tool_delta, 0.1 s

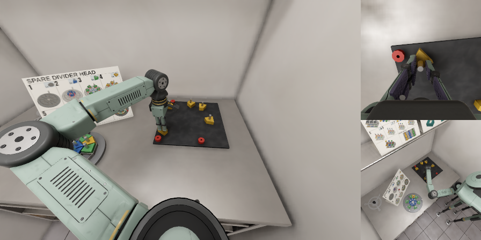R -90 447 435, 0 100 0, 17 0 99, 21. Base. Camera 507, 0 68 73, 100 0 0

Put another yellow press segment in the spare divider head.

R500500502500500500500 B500500500
